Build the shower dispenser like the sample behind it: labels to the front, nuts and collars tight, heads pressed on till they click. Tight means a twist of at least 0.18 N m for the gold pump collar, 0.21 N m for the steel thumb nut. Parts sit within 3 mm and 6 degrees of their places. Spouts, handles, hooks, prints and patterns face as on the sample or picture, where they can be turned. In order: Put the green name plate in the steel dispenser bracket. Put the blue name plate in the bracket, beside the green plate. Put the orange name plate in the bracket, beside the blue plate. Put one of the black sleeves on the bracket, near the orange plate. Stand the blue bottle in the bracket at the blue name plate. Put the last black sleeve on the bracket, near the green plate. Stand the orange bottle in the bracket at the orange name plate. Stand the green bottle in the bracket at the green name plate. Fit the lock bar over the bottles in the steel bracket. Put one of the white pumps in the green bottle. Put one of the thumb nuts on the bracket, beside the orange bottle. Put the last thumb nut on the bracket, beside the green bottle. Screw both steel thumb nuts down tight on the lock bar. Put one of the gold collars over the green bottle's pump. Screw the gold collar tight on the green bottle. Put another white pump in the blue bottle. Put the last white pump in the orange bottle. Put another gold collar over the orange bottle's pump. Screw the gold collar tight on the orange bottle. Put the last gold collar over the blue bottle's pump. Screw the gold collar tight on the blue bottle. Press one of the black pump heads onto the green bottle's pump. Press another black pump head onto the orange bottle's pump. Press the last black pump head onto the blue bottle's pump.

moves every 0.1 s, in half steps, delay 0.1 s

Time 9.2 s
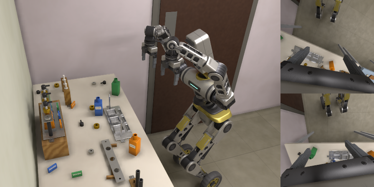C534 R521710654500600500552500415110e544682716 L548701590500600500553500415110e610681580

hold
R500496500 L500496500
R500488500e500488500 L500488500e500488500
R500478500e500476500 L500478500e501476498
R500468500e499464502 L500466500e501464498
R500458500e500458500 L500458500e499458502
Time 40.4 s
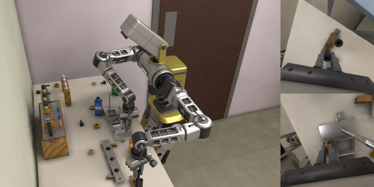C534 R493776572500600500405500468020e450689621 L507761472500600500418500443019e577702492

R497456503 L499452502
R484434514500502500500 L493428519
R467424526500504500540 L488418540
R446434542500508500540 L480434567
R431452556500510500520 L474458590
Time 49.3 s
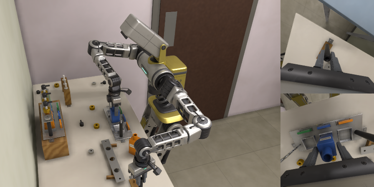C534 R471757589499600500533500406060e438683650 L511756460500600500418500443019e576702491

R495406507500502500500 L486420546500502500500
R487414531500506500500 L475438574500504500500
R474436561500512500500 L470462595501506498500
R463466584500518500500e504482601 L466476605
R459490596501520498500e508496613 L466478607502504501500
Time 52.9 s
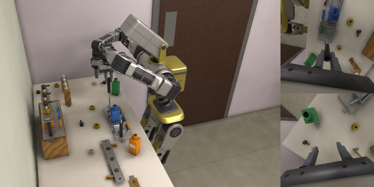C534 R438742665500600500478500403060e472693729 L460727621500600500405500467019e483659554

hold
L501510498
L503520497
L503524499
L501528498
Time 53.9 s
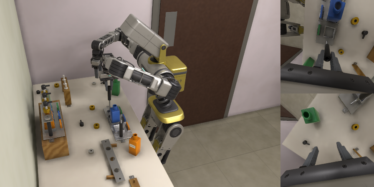C534 R438742665500600500478500403060e472693729 L460746621500600500405500467019e479668556

L498576499
L498556499
L498534499
L499514497
hold
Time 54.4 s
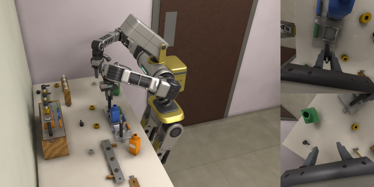C534 R438742665500600500478500403060e472693729 L461761621500600500405500467019e476675557

hold
L498500499500500500513
L498496499e503492503
L500474500e506482500
L501450498e510472491
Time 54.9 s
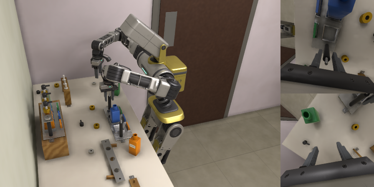C534 R438742665500600500478500403060e472693729 L460761621500600500405500467032e477673557

L504426482500504500500e515462469
L511418459500510500538e523456449
L520440428500518500500e528464423
L526470405500524500500e532480405
L526486392498526499500e537490397
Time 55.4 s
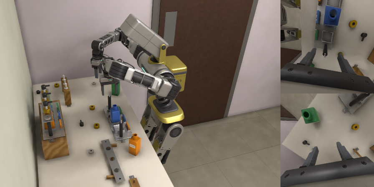C534 R438742665500600500478500403060e472693729 L463744610500600501403500477070e483664541

L525490390498528499500e546496397
L527492391498528499500e554500398
L527492391498528499500e561506401
L527490391498526499500e571508404
L527490391499526497500e580512408
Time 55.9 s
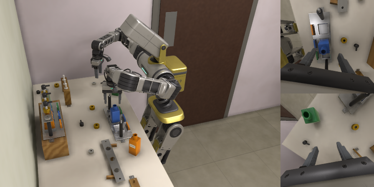C534 R438742665500600500478500403060e472693729 L470741580499600500400499502070e499665514

L527490391498528499500e589518413
L527490391498528499500e594526421
L527492391498526499500e599530432
L527492391500526500500e604534442
L527490391498528499500
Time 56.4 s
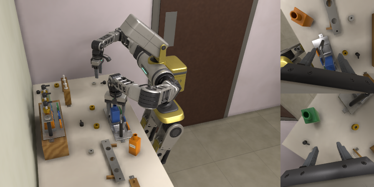C534 R438742665500600500478500403060e472693729 L478738551500600500404500527070e525672493

L527490391498528499500
L526502394498526499500
L522514404498522499500
L516532433498516499500
L508544467498508499500
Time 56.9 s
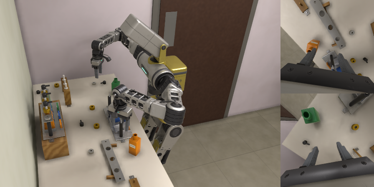C534 R438742665500600500478500403060e472693729 L485739524500600500412500548070e547684487

L500530489
L499510497
hold
hold
B495500500
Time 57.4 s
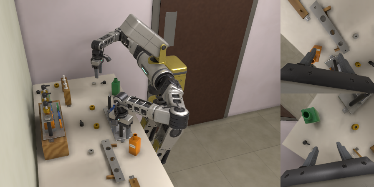C534 R438742665500600500478500403060e472693729 L485744522500600500414500550070e548686486

B483500499
B467500497
B457500496
B457500497
B468500498
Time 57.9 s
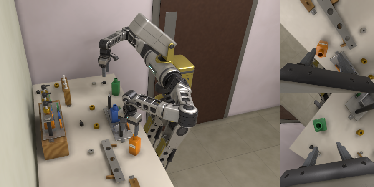C534 R455742672500600500477500403060e488693735 L500744528500600500414500551070e562686492

B485500499
hold
hold
hold
hold
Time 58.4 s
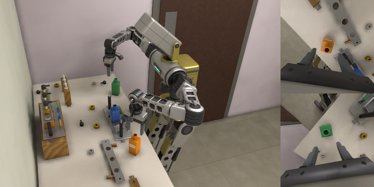C534 R458742673500600500477500403060e492693736 L503744529500600500414500551070e565686493

hold
hold
L501516498
L501534498
L501550498
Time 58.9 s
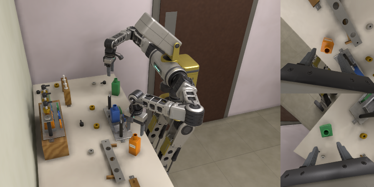C534 R458742673500600500477500403060e492693736 L503748529500600500414500551070e565687493

L498558499500502500500
L500562500
L500558500500500500500
L500544500
L500530500
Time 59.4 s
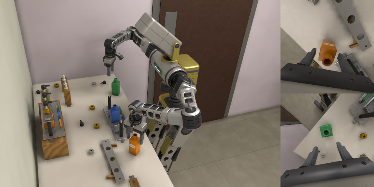C534 R458742673500600500477500403060e492693736 L503763529500600500414500552070e563691493

L500514500
hold
hold
L500500500500500500473
hold
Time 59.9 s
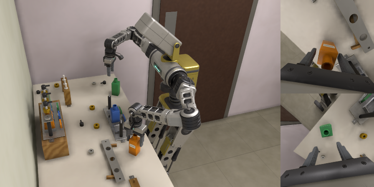C534 R458742673500600500477500403060e492693736 L503764529500600500414500552052e563691493

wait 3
L500500500500500500495
hold
hold
R505490498 L500478500
R515482495500502500510 L500452500
R534494487500506500500 L500424500e512478502
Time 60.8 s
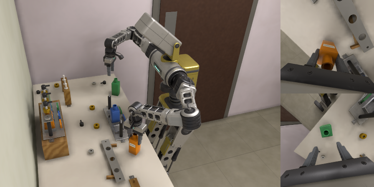C534 R459740673500600500476500403061e492692736 L503760529500600500414500552048e564690493

R548512483500508500500 L499404504500494500500e507468505
R539524486 L491398514500476500500
R520524492 L484406526500458500500
R507516498 L479426535501444498500
R502506501 L476446538501436498500
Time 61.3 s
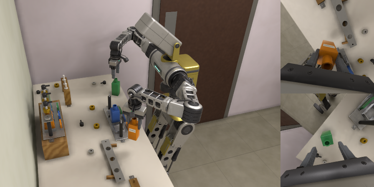C534 R467744670500600500473500404070e493693737 L500735534500600500403500526048e560681494

L475462540500432500500
L475474540500430500500e461462516
L475482542502430501500e462462518
L475486542501430503500
L475490540500430500500
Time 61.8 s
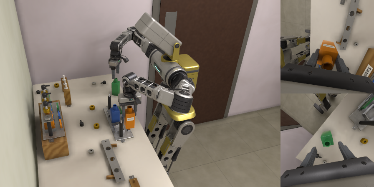C534 R467744670500600500473500404070e493693737 L494728545500600500407500463048e549672499

L475490540500430500500
L475492542500430500500e462470525
L475492540500430500500e465468528
L475494540502428501500e467470529
L475496540502430501500e466474530
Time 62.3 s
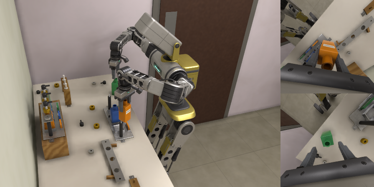C534 R467744670500600500473500404070e493693737 L487726555500600500449500414048e539664506

L475500540500430500500e463476532
L475508540500430500500e463478534
L475518540500430500500e463482534
L477532541502432501500e462488535
L479554535502442501500
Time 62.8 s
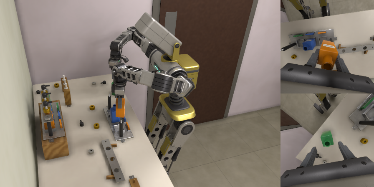C534 R467744670500600500473500404070e493693737 L480730566500600500511500401048e528658515

L484572526500454500500
L491582514500472500500
L496582505
L500572500e475524504
L502554501
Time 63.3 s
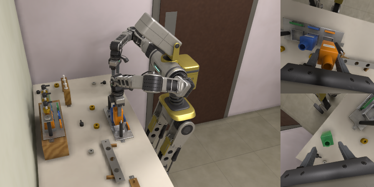C534 R467744670500600500473500404070e493693737 L478751570500600501533500406048e519664519

L501528503
L500508500
hold
hold
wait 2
R500516500 L499508502
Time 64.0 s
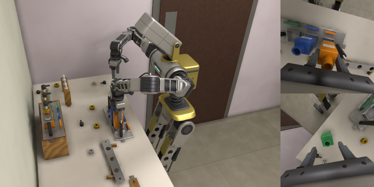C534 R467744670500600500473500404070e493693737 L478754570500600501532500405048e517666519

R500534500 L499516502500498500500
R500550500 L499522502
R500558500 L500520500
R500562500 L500520500
R498560499 L498520499499500502500
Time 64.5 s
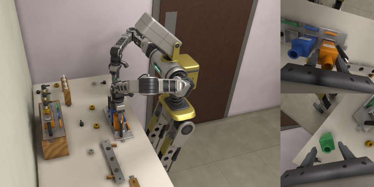C534 R467757670500600500473500404070e492695737 L478759570500600501533500406048e515668520

R498546499 L498518499
R500528500 L498516499
R502512501
R500504500
hold
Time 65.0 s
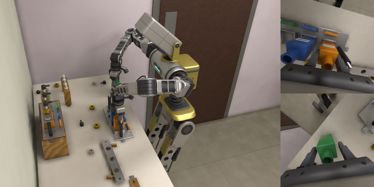C534 R467764670500600500473500404070e492696736 L478762571500600500533500406048e514670520

R500500500500502500473
hold
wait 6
R498500499
hold
hold
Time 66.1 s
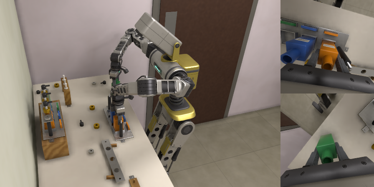C534 R467765670500600500472500404048e492696736 L478762571500600500533500406048e514670520

R498500499
hold
L498502499500500500510
L498502499500500500506
R500496500 L500498500
R500476500 L502478501
R501450498 L502456501
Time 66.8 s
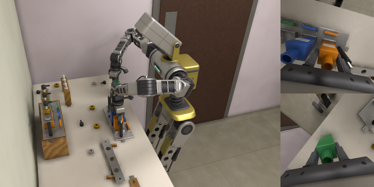C534 R467764670500600500472500404048e492696736 L478762570501600500533500406054e515669520

R500422487500506500500 L502428501e527462497
R498406474501512498500 L499412496500504500512e534460493
R498406453501520498500e454458467 L499420472500520500500e544474477
R498418434500530500500 L498446444500538500500e547494463
R498440421500536500500 L495482422500554500500e544518454
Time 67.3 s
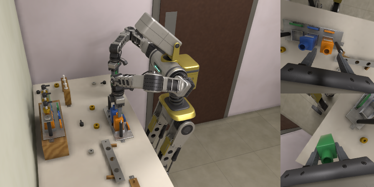C534 R466742662500600500461500408048e483688730 L478743567500600500523500403066e525663515

R497460416500536500500 L492512413500564500500e540534453
R496470414500538500500 L494526409498568499500e537540456
R496474414500538500500 L494528407498568499500e537538460
R496476414498538499500 L494528407500568500500e535536466
R496476416498538499500 L494528407499568502500e536532470
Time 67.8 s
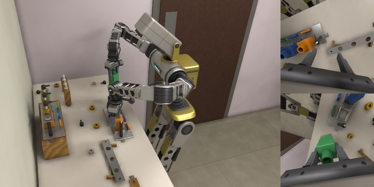C534 R466732640500600501432501427048e468676709 L476747543500600501465501406066e535672504

R497478416499538502500 L494528407497568501500
R498482415499538502500 L494530409497568501500
R498498415500538500500 L494536413500566500500
R497518418498538499500 L495546418500562500500
R497546435500530500500 L495560435498550499500
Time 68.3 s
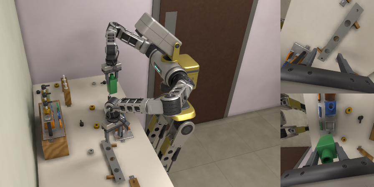C534 R465729617501600501411501455048e461670686 L475755519500600501418501443066e541682498

R499572455500520500500 L495570454497536501500e498542493
R500586477498512499500 L496566475499520502500
R499588491 L500552489499508502500
R501574498e491530490 L501526498
R500556500 L500508500
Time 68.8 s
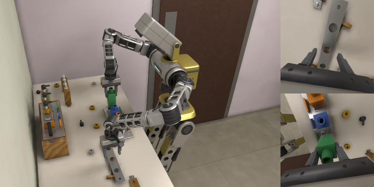C534 R465749608501600500405501468048e457678678 L474771510500600500407500464066e540690497

R500530500 L500500500500500500500
hold
hold
hold
hold
R499508502 L499516504
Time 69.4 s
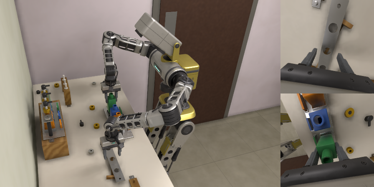C534 R465754608501600500405501468048e457680677 L474772510500600500407500464066e540690497

R499516502 L499530504
R502520501502500501500 L499534502
R502520501 L500526500500502500466
R500520500 L500514500
R500520500 L499504502500500500500
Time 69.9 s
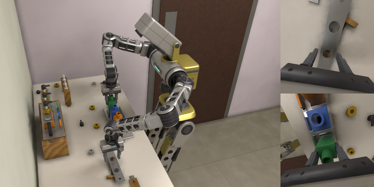C534 R465759608500600501405501468048e456682676 L474778510500600500406500465043e538692498

R500518500
R500514500
R500508500
hold
hold
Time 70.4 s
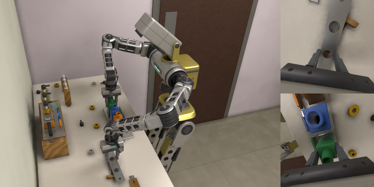C534 R465762608500600501405501468048e456684676 L474778511500600500406500465043e538692498

hold
R500500500500500500512
R500496500 L500496500
R500478500 L499478502
R500456500 L498452506
R500428500 L499426521e511464500
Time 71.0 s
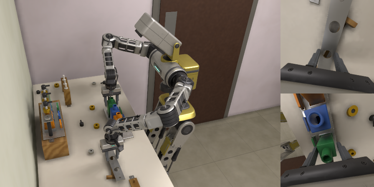C534 R465758608500600501405501468060e456682676 L474773511500600500406500465043e539691497

R494412504500504500500 L499410540e508456503
R466428524499518502500 L498418565e497460508
R434458543499532504470 L497436586e483468513
R417480556497540503500 L495450598500502500500e470470519
R414490559497544503500 L494456602
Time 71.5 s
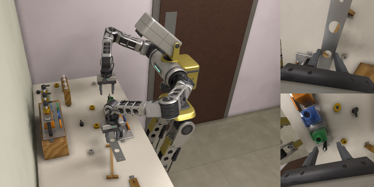C534 R453742616499600499401499487060e459676687 L473754529499600500406499465043e537681500

R414492559498546506500 L496460602
R412492558498546506500e513500543 L498462601
R412492558496544505500e512500534 L497460601
R412492558496544505500 L496460602502502501500
R412492558496544505500 L496460602e451468550
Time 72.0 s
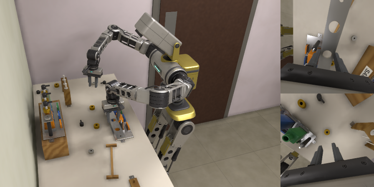C534 R429740632494600498405495530030e462677698 L472744557499600500406499466043e525674509

R414492559496544505500 L496460602501502498500e450464557
R414492557494544504500 L496462602e451468561
R414492559494544504500 L497470601e453478562
R412492558494544504500 L498500590502502501500e454492558
R412490556494544504500 L497530575
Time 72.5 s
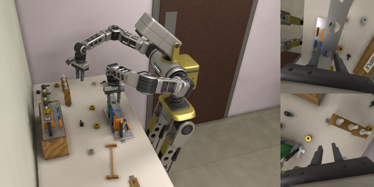C534 R406738648490599496425495566030e463679701 L472737583500600500406500467043e512667525

R412490556494544504500 L499550546
R414492557492544504500 L500550519
R418492554492542504500 L501530504
R421492551492540504500 L500510500
R437504540494532504500
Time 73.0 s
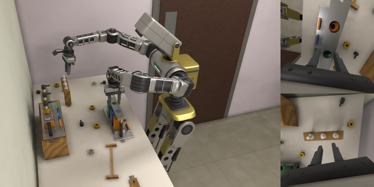C534 R383736663485599494457499590030e459683692 L471746590500600501406500467043e506671530

R460520524497520503500
R479518512499510502500
hold
hold
hold
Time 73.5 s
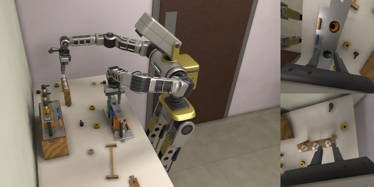C534 R378739666484598494466500594030e457686687 L471746590500600501406500467043e507671530

hold
L501502498
L501504498
L503508499
L503510499
L501510498
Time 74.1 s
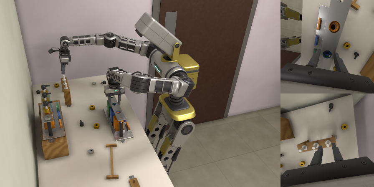C534 R378739666484598494466500594030e457686687 L472748589500600501406500467043e506672529

L499508497
L500508500
L500510500
L500510500
L500510500
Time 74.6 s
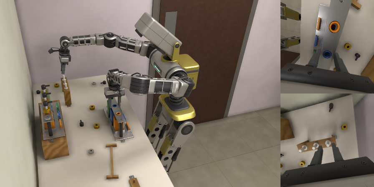C534 R378738666484598494466500594030e457686687 L472751589500600501406500467043e506673529

L499510502
L499510502
L500508500
L501508498e498498506
L500508500
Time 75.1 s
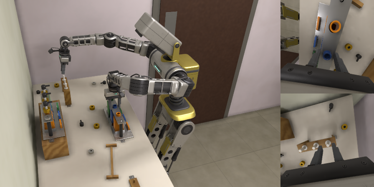C534 R378739666484598494466500594030e457686687 L472753589500600501406500467043e505674530

L500506500
L500504500
hold
hold
R500518500
